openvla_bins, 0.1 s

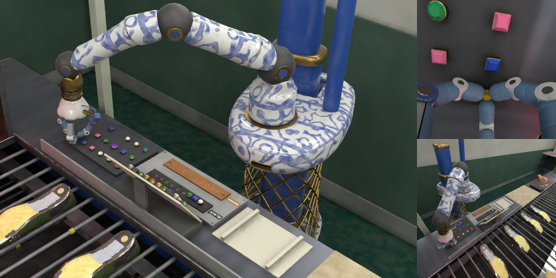R -397 -4 1844, -6 80 60, -90 22 -38, 9, tips 0 -12 133, 11 6 134, -11 7 133. Base. Camera 1068, 2 -82 -57

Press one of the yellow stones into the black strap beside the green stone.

128 126 126 128 128 128 0 128 128 128 127 128 127 128 128 128 128 128 128
